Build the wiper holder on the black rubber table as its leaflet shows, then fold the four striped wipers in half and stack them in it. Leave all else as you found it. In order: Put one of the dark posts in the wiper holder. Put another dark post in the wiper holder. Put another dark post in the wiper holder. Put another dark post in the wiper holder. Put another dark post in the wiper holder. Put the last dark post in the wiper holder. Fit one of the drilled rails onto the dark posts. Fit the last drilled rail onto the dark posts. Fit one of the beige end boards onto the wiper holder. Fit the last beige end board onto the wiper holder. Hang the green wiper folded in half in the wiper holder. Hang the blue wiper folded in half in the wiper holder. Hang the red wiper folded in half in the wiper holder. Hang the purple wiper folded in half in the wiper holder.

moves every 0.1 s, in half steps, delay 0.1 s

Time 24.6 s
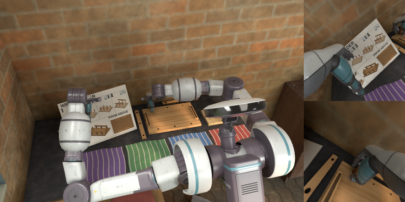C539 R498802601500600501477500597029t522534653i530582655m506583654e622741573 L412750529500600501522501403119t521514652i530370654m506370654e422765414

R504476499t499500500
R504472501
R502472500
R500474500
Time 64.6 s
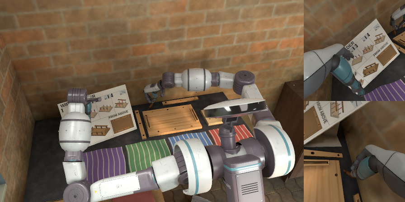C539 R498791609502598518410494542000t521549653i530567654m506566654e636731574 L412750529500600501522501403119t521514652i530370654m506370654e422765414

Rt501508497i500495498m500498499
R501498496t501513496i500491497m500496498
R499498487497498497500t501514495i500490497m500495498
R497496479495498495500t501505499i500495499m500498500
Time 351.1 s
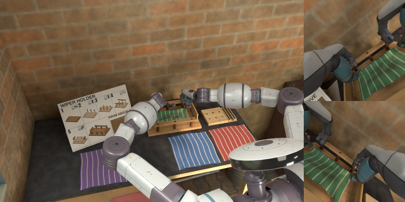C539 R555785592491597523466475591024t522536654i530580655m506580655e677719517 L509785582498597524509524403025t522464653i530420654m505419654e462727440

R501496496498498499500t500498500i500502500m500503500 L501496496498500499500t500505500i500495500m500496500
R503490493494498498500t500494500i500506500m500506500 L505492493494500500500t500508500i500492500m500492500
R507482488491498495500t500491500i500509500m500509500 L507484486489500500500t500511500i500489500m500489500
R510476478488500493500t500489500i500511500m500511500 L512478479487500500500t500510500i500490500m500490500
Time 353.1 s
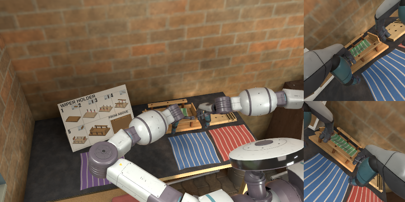C539 R577780543499600504464496593052t521522654i530595655m505595655e703710507 L531780532499600504509504401052t521478653i530406654m505406654e451717422

R528534438 L528534438496502499500
R524538441 L524538441494500500500
R519544449496500499500 L520544452
R515552461e508520501 L517554461
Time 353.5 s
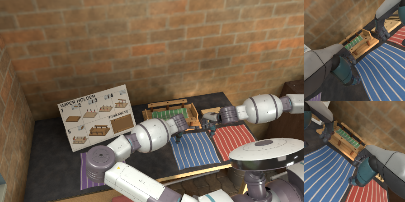C539 R583787530499600502464498593052t521522654i530595655m505595655e709714505 L537787519500600502509502400052t521478653i530406654m505406654e449719419

R512558474e503522503 L510558474
R506558485e498520506 L506558483498502499500
R504554491 L503550493
R500536496 L501538498
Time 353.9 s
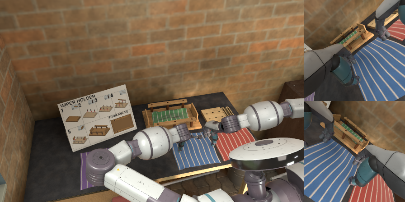C539 R586799523500600500464499593052t521522654i530595655m505595655e709719506 L539799513500600501509501400052t521478653i530406654m505406654e449726419

R501522498 L501524498e501506503
hold
R502502501
hold
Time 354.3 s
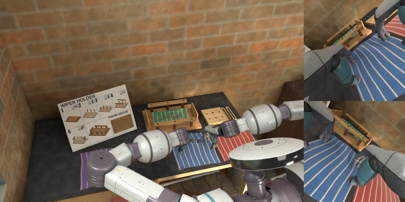C539 R586803523500600501464499593052t521522654i530595655m505595655e709721506 L539803512500600500508501400052t521478653i530406654m505406654e449727420

hold
R497504501 L499504502
R497508501498500499500 L499508502500498500500
R499512502 L499512502
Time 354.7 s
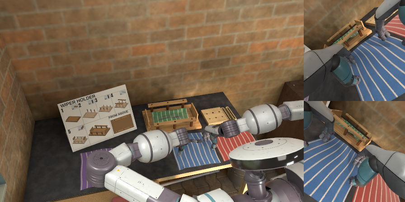C539 R586804523500600500464499593052t521522654i530595655m505595655e709721506 L539804512500600500508500400052t521478653i530406654m505406654e449727420

R499512502 L499510502
R500508500 L499506502
hold
hold
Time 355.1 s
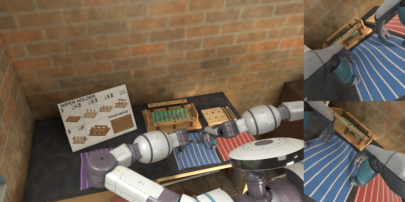C539 R585806523500600500464501593052t521522654i530595655m505595655e708722507 L539806513500600500509500400052t521478653i530406654m505406654e449728420

hold
R500502500 L500502500
R500504500 L500504500
R500506500 L500506500
R500506500 L500506500
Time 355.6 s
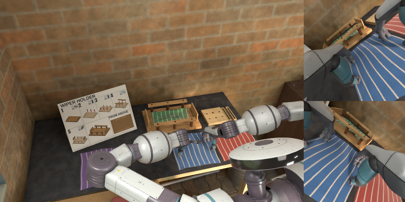C539 R586806523500600500464500593052t521522654i530595655m505595655e708722507 L539806513500600500509500400052t521478653i530406654m505406654e449728420

R500506500 L500506500
R500506500 L500508500
R500506500 L500508500
R500508500 L500508500
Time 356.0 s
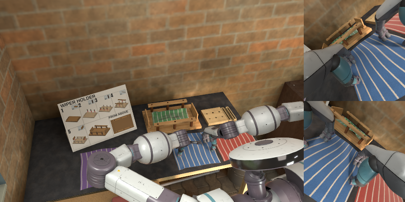C539 R586807523500600500464500593052t521522654i530594655m505594655e708723507 L539807513500600500509500400052t521478653i530406654m505406654e449729420

hold
Rt500499499 Lm501500500
Ri500499499
Rm501500500 Lm501500501
hold
Rt500501500i500499500m500498500 Lt500499500i500501500m500501500
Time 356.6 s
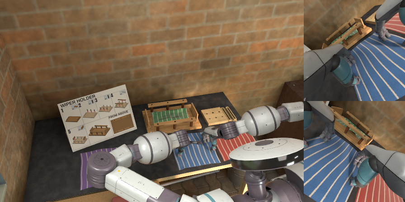C539 R586807523500600500464500593053t521521653i530594654m506594654e708723507 L539807513500600500509500400052t521478653i530406654m506406654e449729420

Rt500504500i500496500m500496500 Lt500495500i500504500m500504500
L500508500498500499500m500505500
R500508500m500496500 Li500504500
Rt500505500i500496500m500496500 Lt500495500i500504500m500501500
R500508500498500499500t501500500m500496500 Li500504500m500499500
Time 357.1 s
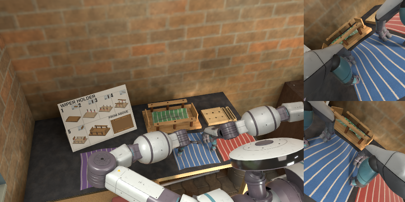C539 R585807523500600500464500593049t521522653i530593654m506589654e708723507 L539807513500600500509500400046t521476653i530411654m506407655e449729421

R500506500m500496500 Lt500496500i500504500
Ri500501500m500496500 L500508500498500499500t500495500i500504500
R500508500i500501500m500496500 Li500505500
R501508498496498499500m500495500 L500506500498500499500t500494500
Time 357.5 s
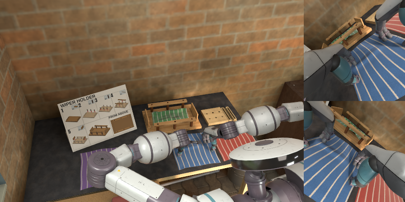C539 R585807523500600500464500593047t521521653i530592654m506586654e708723507 L539807513500600500509500400043t521473653i530413655m506407654e449729421

Lt500495500i500506500
Rt500506500i500497500m500498500 Lt500495500i500507500
R501508498t501517498i500490499m500495498 L499508497t500495500
Rt502527495i500483497m500491497 Lt500495500i500509499
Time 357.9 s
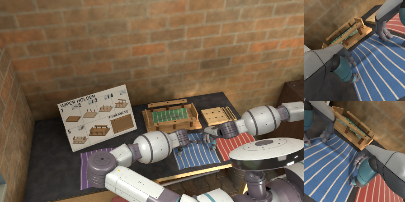C539 R585807523500600499463501593044t522524653i529592654m506585655e708723507 L539807513500600500510500400037t521468654i530415656m506407654e449729421

Rt502528493i500480496m500489497 L499508497496500499500t500496500i500510499
R501506498t501520494i500482496m500490498 Lt500496500
R500504500496502499500t498487504i500509502m500503502 Lt500496500i500510499
R500500500500500500500t498484506m500502503 L500500500500500500500t500496500i500511499
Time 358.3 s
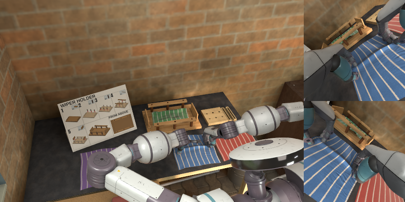C539 R585808523500600499463502593000t523553646i530573651m506574651e708724507 L539807513501600500510499400030t521463654i530419656m506407655e449729420

Rt498488506m500500503 Lt500496500i500510499
Lt500496500i500508499
Rt500504501m500496501 Lt500496500i500507499
Rt500506500m500495500 Lt500496500i500506500
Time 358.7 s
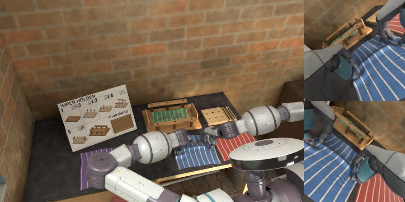C539 R585807523500600499463501593022t521538653i530587654m506575654e708723507 L539807513501600500510500400020t522458654i530430655m506407655e449729420

Rt500507500m500495500 Lt500495500i500506500
Rt500506499m500500499 Lt500495500i500506500
Rt500505499 Lt500495500i500505499
Rt500505500m500501500 Lt500495500
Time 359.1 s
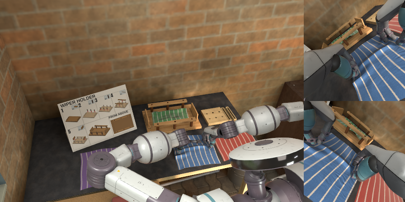C539 R585807523500600499463501593016t521544653i530588654m506573654e708723507 L539807513501600500510499400011t522453654i530437655m506407655e449729420

Rt500503500 Lt500494499
Rt500500501i500497500m500504500 Lt500495499i499500500m500504500
Rt500486500i500489500m500508500 Lt500507499i500492499m500516500
R499506502498500499500t500480499i500491500m500513500 L499504502498500499500t500511499i500485501m500514500
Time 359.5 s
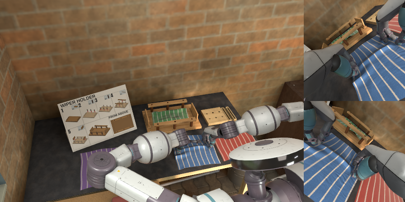C539 R585807523500600499463501593015t521547654i530589655m506575654e708723507 L539807513501600500510500400009t521452654i530437655m506409655e449729420

R500506500496500499500t500476498i500495499m500512500 L499504502496500499500t500515499i500487499m500506500
Rt500486499i500501499m500511500 Lt500514500i500483500m500495500
Rt500491500i501506499m500509500 Lt500513500i500481500m500489500
R501506498t500497501i501506500m500507500 L499500502t500512500i500482500m500484500
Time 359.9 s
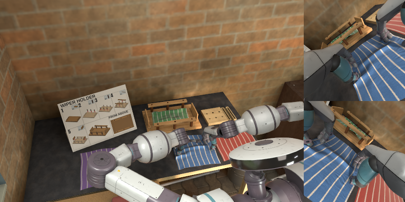C539 R585807523500600498463502593044t521524652i530587655m506589654e708723507 L539807514502600498510498400026t521466653i530421654m506418654e449729420

R501506503i501506500m500506501 L498502506t500513500i500485500m500484499
R500506506i500506500m500506501 L499502508t500512500i500492500m500488499
R499506508i500507500 L499502508t500509500i500499500m500498500
R499506508i500507500m500506501 L499502508t500507500m500503501
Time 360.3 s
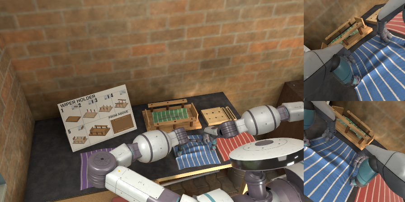C539 R585807523500600498463502593050t521522653i530591654m506592654e708723507 L539807514502600498510498401057t521479653i530404654m506400653e449729421

R499504508 L496502509t500498500m500499501
R499504508i500504501 L496504509t501487499i500504500m500499500
Ri500502501 L497504507t501478498i500508499m500501500
R498504506m499504501 L500504506t502475496i500512498m500504499
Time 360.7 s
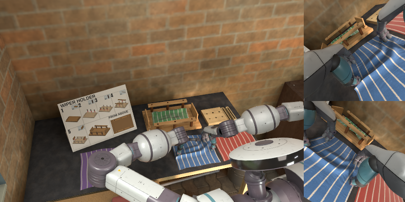C539 R585807525501600498463502593053t521522653i530596654m506595654e708723507 L539807516502600498510498400050t522475653i530407654m506402654e449729421

Rm499503501 L500504506t499507501i500497500m500504500
R500506504i500502500 Lm500503501
hold
Li500495501
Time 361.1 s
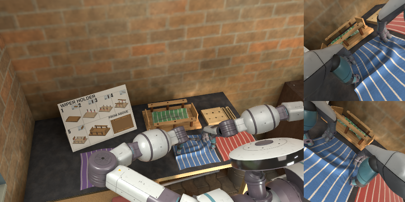C539 R585807525500600498463502593053t521522653i530595655m506595654e708723507 L539807517502600498510498400047t521474653i530408654m506406654e450730422

Ri500501501m500502502
Li500499500
hold
R501506503i500501500 Lt500501500i500499500m500500501
Rm499502501 L498500499t500505500i500495500m500496500
R501504503 L498496499t500508500i500492500m500491500
R502502501 L500488500499500502500t500509500i500491500m500487500
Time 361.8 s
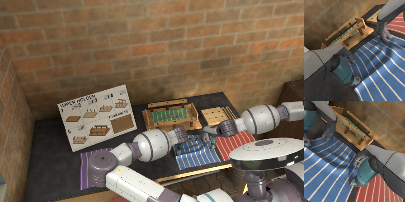C539 R585807525500600498463502593053t521522653i530595655m506594655e708723507 L538807517502600498510498400053t521479653i530405655m506406655e450730422

R503498499500502500500 L501482498m500491500
R504496500i500500499m500502500 L503480493501502503500m500497500
R503496497502502501500i500499500 L503484486
R501496496i500499500m501499499 L504488478502500501500
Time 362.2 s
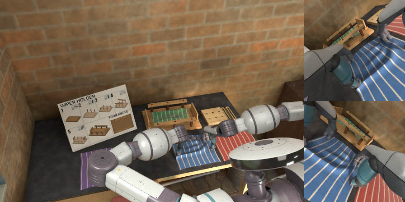C539 R585807525500600498464502593054t521522653i530595655m505596656e708723507 L538804516500600499509499400072t521487653i530396655m506394655e449728421

R501496496502500501500 L505494476502500501500m500501500
R501498498502500501500 L506502479502500501500
R501500498m500499500 L504508482e498500495
R501504498 L502516488e499502497
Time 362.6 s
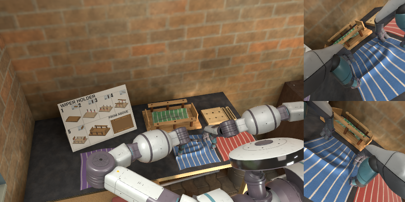C539 R585806524500600500464500593053t521522653i530595655m506595655e709723506 L540803511500600500509500400072t521488653i530396655m506395655e448728419

R501504498 L500518494e500504500
L501518498
R501502498 L500510500
L500506500
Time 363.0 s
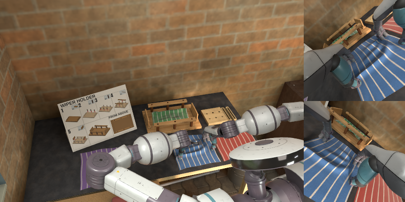C539 R586806524500600500464500593052t521522653i530595655m506595655e709723507 L540806510500600500509500400072t521488653i530396655m506395655e448729419

hold
hold
hold
R500502500 L499502502
R500506500 L499504502
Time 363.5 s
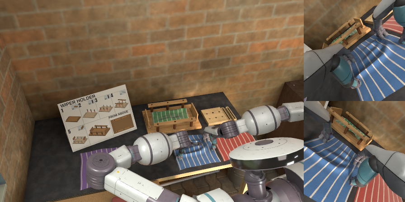C539 R586807524500600500464500593052t521522653i530595655m506595655e709724507 L540806510500600500509500400072t521488653i530396655m506395655e448729419

R500508500 L500506500
R500508500 L500508500
R500508500 L500508500
L500508500
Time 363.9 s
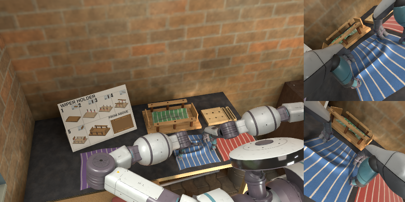C539 R586807524500600500464500593052t521522653i530594655m506594655e709724507 L540807510500600500509500400072t521488653i530396655m506395655e448730419

R500508500500500500500 Lt501500500
Lm500501500
Lt501501500
Ri500499499
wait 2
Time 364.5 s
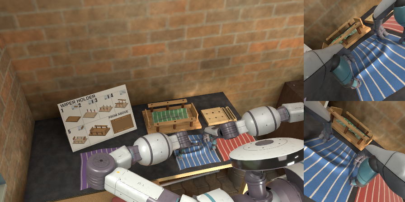C539 R586807524500600501464499593052t521522653i530594654m506595654e709724507 L540807510499600500509500400072t521488653i530396655m506395654e448730419

Rt501502500i500499500m500498500 Lt501498500i500502500m500502500
Rt500505500i500496501m500495500 Lt501495500i500505500m500505500
R500508500500500500500 L501508498500500500500
Ri500496500m500499500 Li500505500
Rt500505500i500494500 Lt501495500i500505500m500505500
Rm500502500 Lt501495500i500505500m500505500
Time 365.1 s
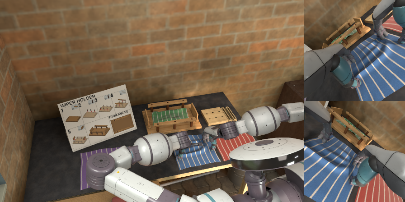C539 R585807524500600501464499593047t521524653i530591655m506592655e708724507 L540807510499600500509500400067t521487653i530400655m506398654e448730419

R501506503t501505500i500495500 Li500505500m500505500
R501508503t501505500i500493500 Li500505500m500505500
Rt501506500 Lt501495500i500505500m500505500
Ri500498499 Lt501494500i500505500m500505500
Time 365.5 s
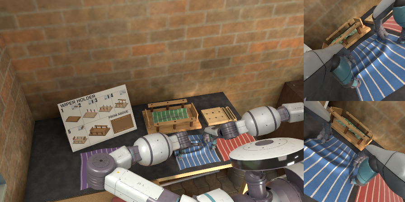C539 R586807524499600501464499593044t521526654i530587655m506593654e709724507 L540807510499600500509501400063t521486653i530402655m506403654e448730419

Rt500506500 Li500505500m500505500
Ri500499499 Li500505500m500505500
Rt500505500 Lt501494500i500505500m500505500
R499506502t500506499i500501500 L499508502i500506500m500505500
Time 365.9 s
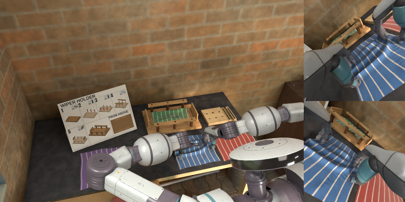C539 R586807524500600500464499593038t521531654i530585654m506594655e709724507 L540807510500600501509501400058t521484653i530404655m506409655e448730419

Rt500506499 Lt501494500m500506500
Rt500507499 Li500506500m500506500
R500508504 Lt500494500i500507500m500506500
Li500507499m500506499
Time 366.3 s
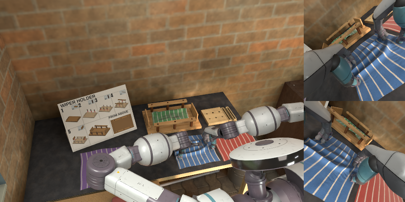C539 R586807523500600500464500593037t521532654i530586654m506594655e709724507 L540807510500600501509501400052t521482653i530406655m506413655e448730419

Lt500494500i500508499m500506499
Lt500494500i500508500m500506500
Rt500506499 Lt501494500i500505500m500505500
Lt501499500i500506500m500505500
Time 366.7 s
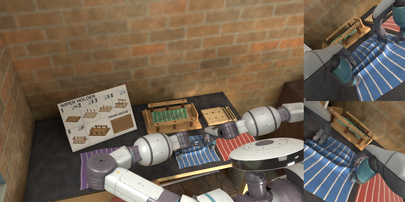C539 R586807523500600500464500593037t521533654i530586654m506594655e709724507 L540807510500600500509500400042t521479653i530413655m506420654e448730419

Li500507500m500506500
R500506504 Lm500506500
L498508499i500508499m500505500
Ri500497500m500498500 Li500510499m500506500
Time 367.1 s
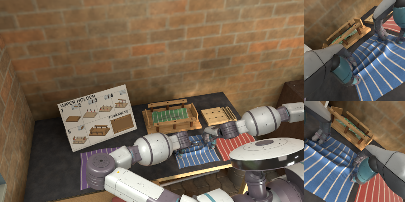C539 R586807524500600500464500593036t521533654i530586654m506594655e709724507 L540807510500600501509501400036t521478653i530416656m506426655e448730419

R499508502t501514496i500492498m500495499 Li500510499m500506500
Rt502523493i499486497m500492498 Li500509499m500506500
Rt502524493i499487497m500492498 Li500511499m500506500
Li500511499m500506500
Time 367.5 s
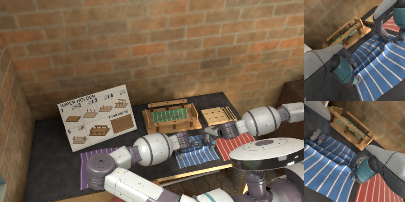C539 R586808524500600501464499593012t523550649i530576652m506589653e708725507 L540807511500600501509501400030t522478653i530421656m506434655e448730419

Ri500495499m500495500 Li500512498
Rt501507498i500494498m500495499 Li500514498
Ri500493498 Li500513498
Rt501508497i500492498m500495499 Li499513498
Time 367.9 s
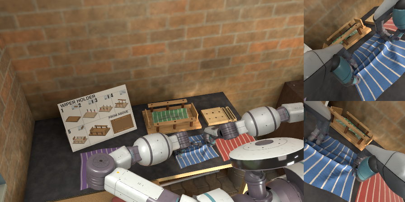C539 R585808524500600501464499593004t523555648i529574652m506584653e708725507 L540807511500600502509502400025t522478653i531427657m506439655e448730419

Lt500489499i499511496m500502499
Rt501508497m500497500 Lt501479497i499515494m501505497
Rt501509497i500491497 Lt502471494i499514493m501508495
Rm500498500 Lt502471493i499510495
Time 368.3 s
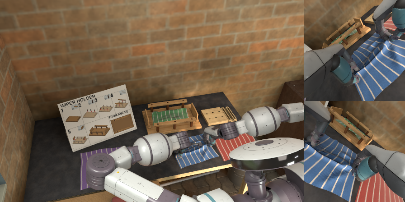C539 R586808524499600501464499593002t523555649i529574653m506580652e709725507 L540807510500600500509500400011t521474653i529443653m506441654e448730419

Rt501510497i500490497m500498500 L499506504t502476494i500507497
Lm500502499
Ri500489497m500498500 Lt502477494i500508496
Rt500511496m500498500 Lt502477493i497508496
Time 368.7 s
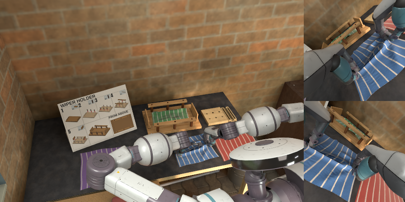C539 R586808524499600501464499593001t523555649i530574653m506579652e709725507 L540807510500600500509500400000t522465653i531446652m506445651e448730419

Ri500488497
Ri500488496m500498500
Ri500487496 Lt502478494i501511495
R499506502t501513495m500498499
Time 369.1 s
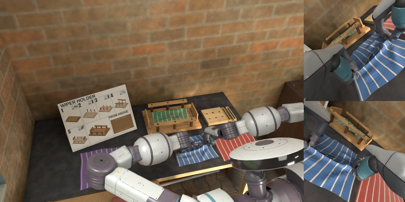C539 R586808524499600501464499593000t523555650i530574654m506577652e709725507 L540807510500600500509500400000t521464652i527444652m506445652e448730419

hold
hold
Rm500499500 Li496510495
hold
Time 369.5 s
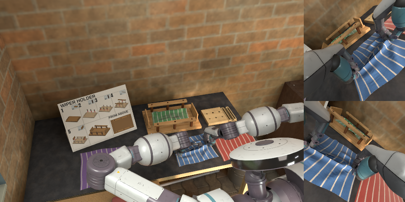C539 R586808524499600501464499593000t523555650i530574654m506575652e709725507 L540807510500600500509500400000t522463653i531444653m506444652e448730419

Ri499487496
R499504502 L497504503
R499500502 L497500503
R499496502t501514495i499486495m500499500 L497498503
R499490502 L497492501
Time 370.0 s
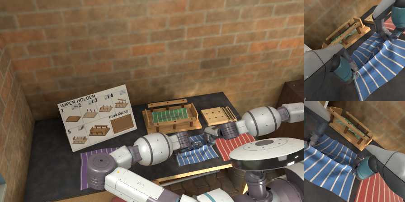C539 R586807524499600501464499593000t523555650i530573654m506575652e709725507 L540807510500600500509500400000t521462652i526443653m506444652e448730419

R500486500 L498488499
R501480498t502514494i500485495m500499500 L500484500
R500476496 L499482502
R500472496 L500476504
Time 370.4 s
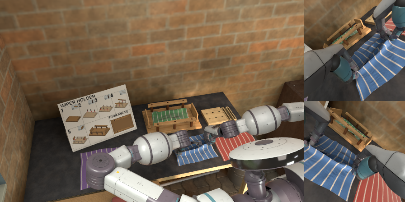C539 R586804524500600501464499593000t522556650i529574654m506574652e709723506 L540804510500600500509500400000t520462652i526443653m506444652e448729419

R500472494t501515494m500499500 L500472506
R500476494 L500476506
R499486497 L500486504
Ri500484495m500499500
